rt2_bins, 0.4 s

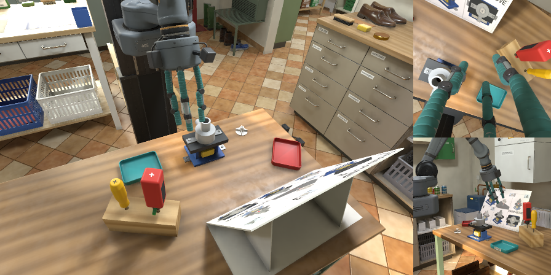R 578 -23 248, 38 -2 -92, 86 -36 36, 57. Base. Camera 1006 -186 637, -64 32 -70, 43 90 2

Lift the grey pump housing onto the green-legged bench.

0 86 174 102 141 184 59 142 128 128 128
